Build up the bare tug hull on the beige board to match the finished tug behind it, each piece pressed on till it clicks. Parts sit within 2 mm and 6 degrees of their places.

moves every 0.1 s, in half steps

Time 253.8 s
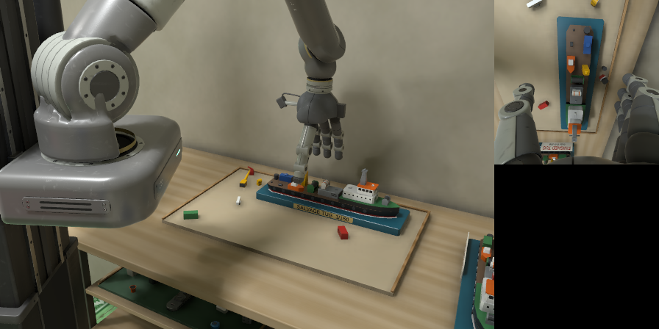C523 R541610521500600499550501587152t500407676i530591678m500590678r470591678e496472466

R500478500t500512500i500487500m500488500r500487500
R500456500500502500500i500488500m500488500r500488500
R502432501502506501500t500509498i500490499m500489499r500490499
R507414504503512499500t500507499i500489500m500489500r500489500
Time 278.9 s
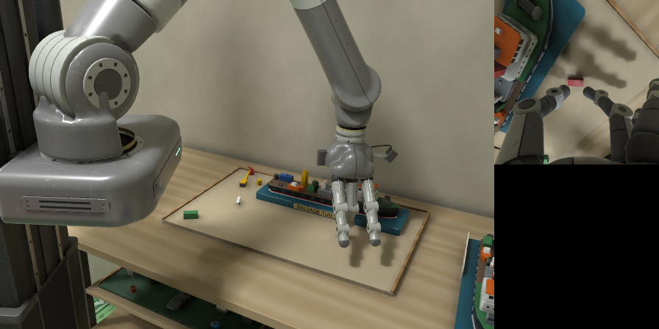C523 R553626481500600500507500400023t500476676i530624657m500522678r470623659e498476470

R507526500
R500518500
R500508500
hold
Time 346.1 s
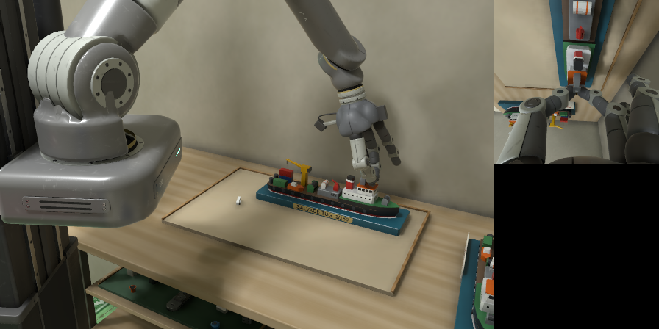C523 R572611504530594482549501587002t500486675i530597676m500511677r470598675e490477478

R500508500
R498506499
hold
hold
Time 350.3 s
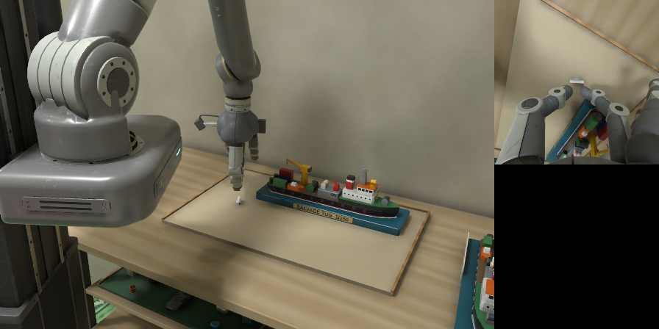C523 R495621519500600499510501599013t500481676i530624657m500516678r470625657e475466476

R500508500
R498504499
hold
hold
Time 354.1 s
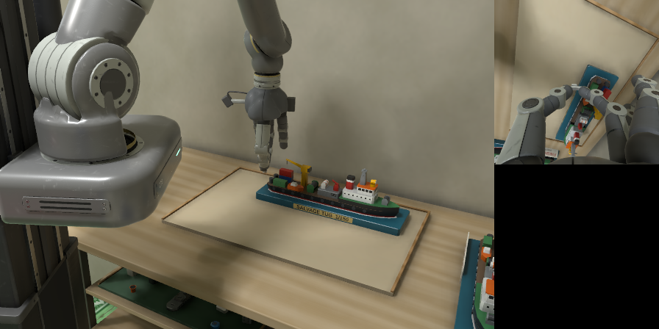C523 R514605516500600500521500598010t500481676i530602672m500514679r470606671e479459464

R609462481500518500500i500492504r500495503e527504485
R612470481500518500500r500495503
R613478479500518500500
R614482478500518500500
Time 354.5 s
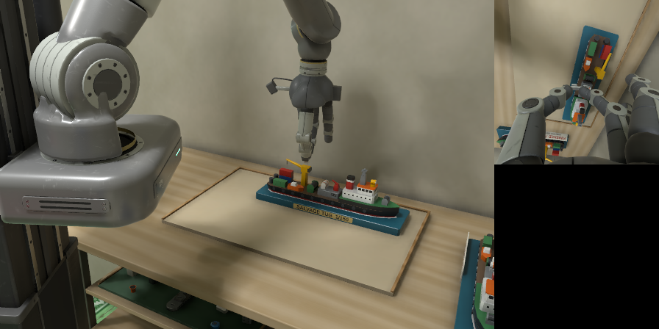C523 R535599513500600500533500595010t500481676i530595676m500514679r470601674e487462461

R610484480500518500500
R602488481501516498500
R586494483501514498500
R569498486501512498500
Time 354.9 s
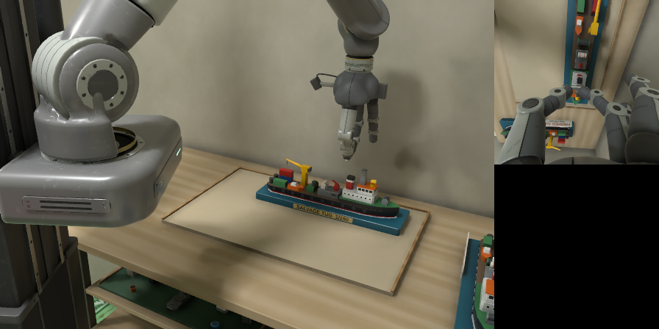C523 R561595508499600500546500589010t500481676i530594676m500514679r470600675e497468461

R547502491499508497500
R528508495
R513512499500502500500
R503512499
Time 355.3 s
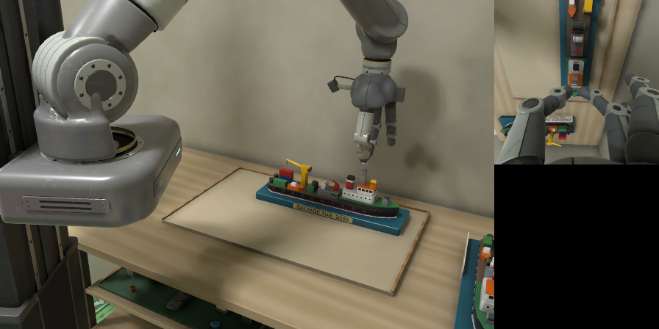C523 R568597507500600500550500587010t500481676i530594676m500514679r470600675e501472461

R500508500501500498500
hold
R497500501
hold
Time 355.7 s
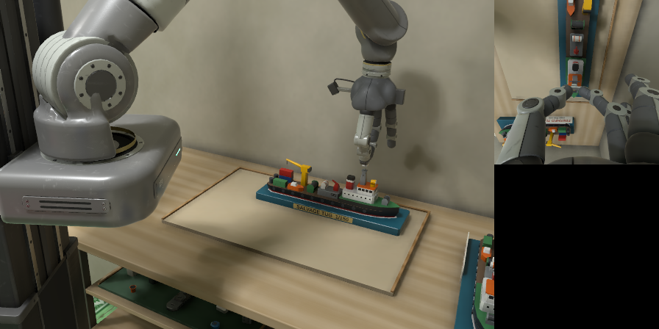C523 R568598507500600500550500587010t500481676i530594676m500514679r470600675e501472461

hold
R500500500
hold
R502504501
R501508503497500501500
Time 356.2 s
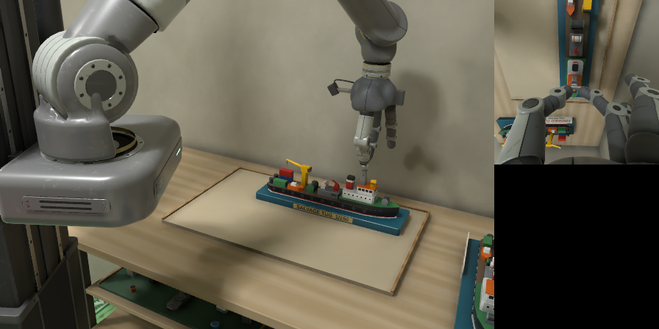C523 R568598507500600500550500587010t500481676i530594676m500514679r470600675e501472461

R499510502
R499510502
R501508498
hold
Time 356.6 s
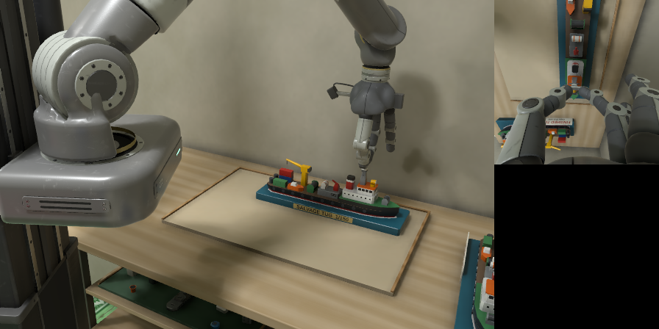C523 R568601507500600499550501587010t500481676i530594676m500514679r470600675e502474463

R500504500
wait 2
R500506500
R500510500
R500514500
R500518500
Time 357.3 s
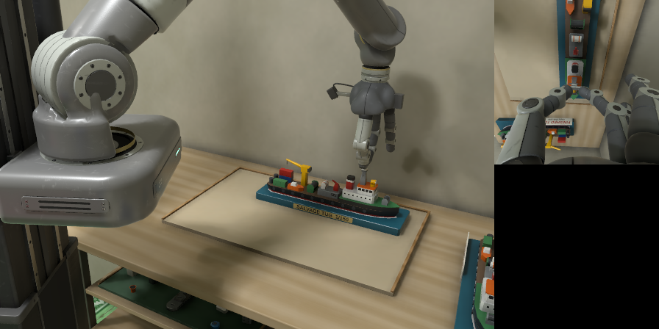C523 R568601507500600499550501587010t500481676i530594676m500514679r470600675e502474463

hold
hold
R498508499t500519492m500472486
R498500499t500514494i500508496m500480490r500506496
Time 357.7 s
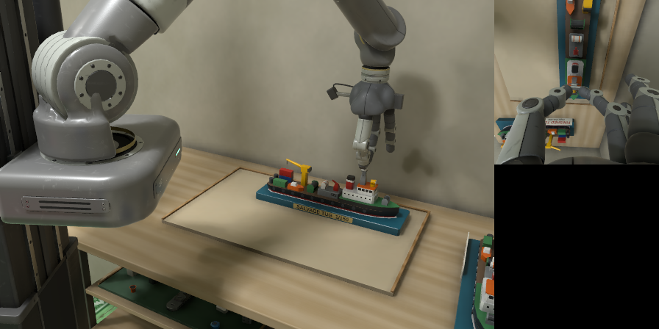C523 R568601507500600499550501587010t500480676i530595676m500514679r470600675e502474463

R500498500t500505497i500520489m500494496r500513492
R501496498t500499499i500520489m500504499r500522485
Rt500498500i500520487m500506500r500520486
R500492500i500514489m500506500r500511491
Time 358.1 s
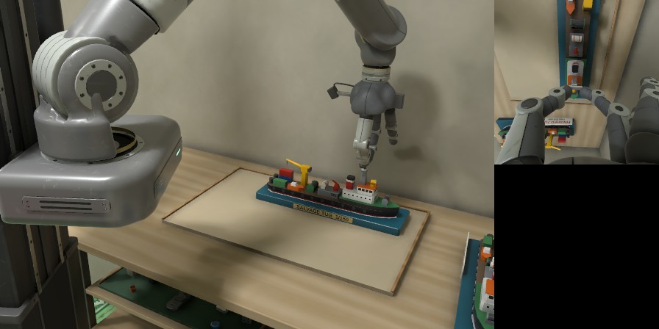C523 R568600507500600499550501587014t500480676i530618663m500517678r470621660e502474462

R500486500t500498500r500506495
R500478500t500499500i500505495m500501500
R500466500r500505496
R500460500
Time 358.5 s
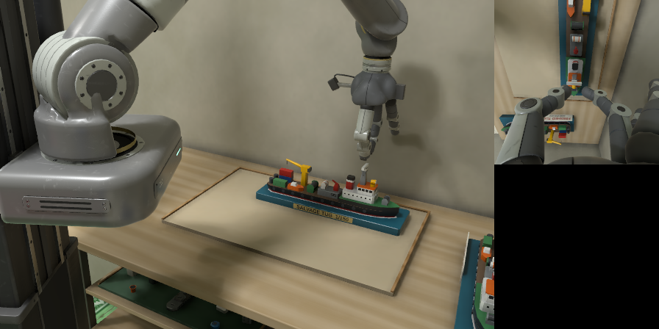C523 R568594507500600499550501587018t500478676i530624657m500520678r470624658e500472461

R498470499r500502498
R500486500
hold
R500500500
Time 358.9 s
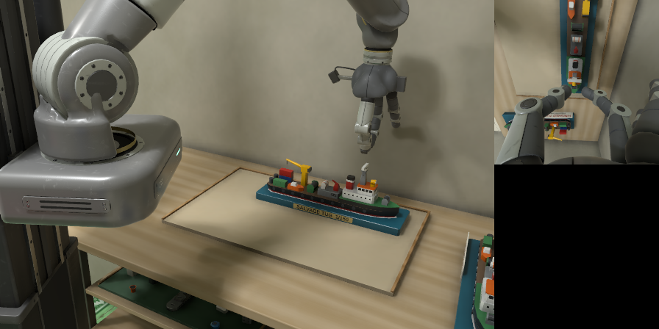C523 R568591507500600499550501587018t500478676i530624657m500519678r470625657e499470460

hold
hold
R496484499t500491500m500509500
R488466499t500483500m500517500
R462448496t500476500m500524500
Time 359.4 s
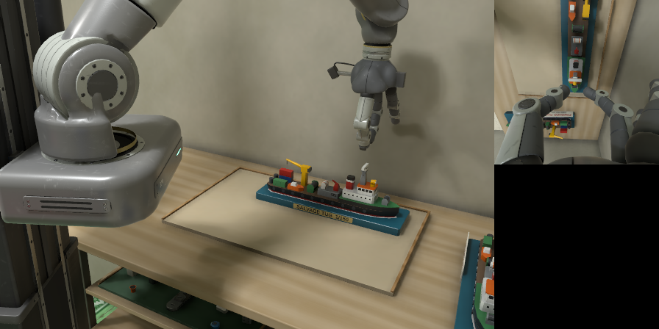C523 R567588507500600499550501587030t500472676i530624657m500526678r470625657e497468459

R435442493t500472500m500527500
R419454491t500471500m500528500e437450479
R418472493502500501500t500470500m500529500e440458482
R436488495501500503500t500471500m500529500
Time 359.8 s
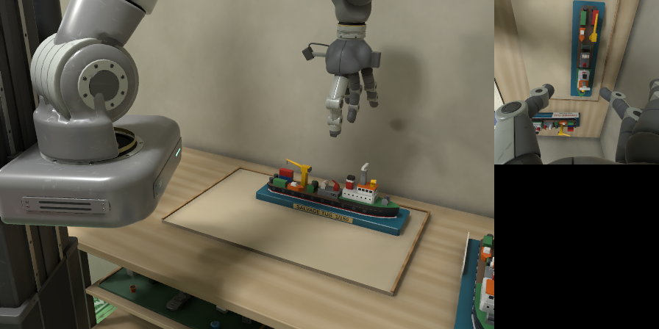C523 R551578506501600500550499587094t500441677i530624657m500559679r470625657e484457454

R458496494t500469499m500528499
R478500497t500476500m500522500
Rt500486500m500514499
R498500499t500494500
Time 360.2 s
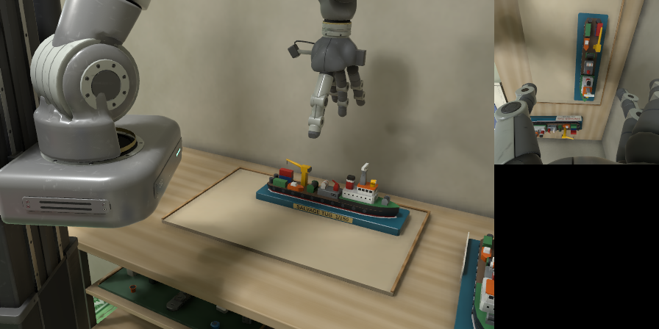C523 R545577505500600500550500587152t500411677i530624657m500589678r470625657e480455453

Rt500496499
hold
hold
hold
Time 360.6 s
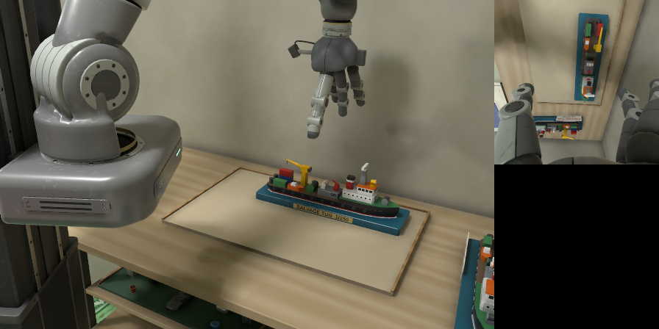C523 R545577505500600500549500587152t500407676i530624657m500590678r470625657e481455453

hold
hold
hold
hold
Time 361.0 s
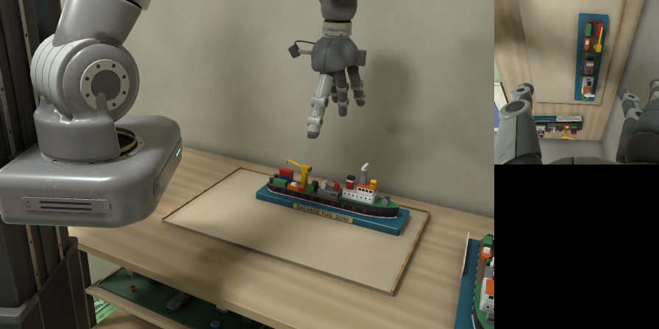C523 R545577505500600500549500587152t500407676i530624657m500590678r470625657e481455453

hold
hold
hold
hold
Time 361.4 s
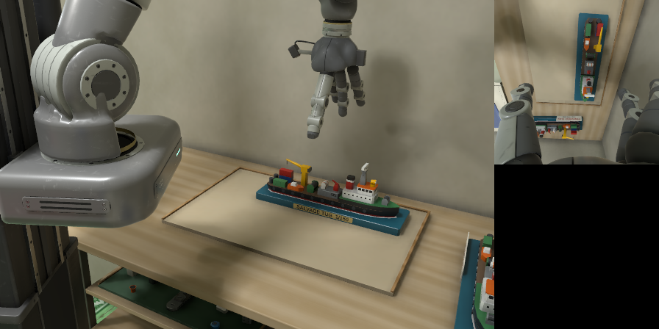C523 R545577505500600500549500587152t500407676i530624657m500590678r470625657e481455453

done
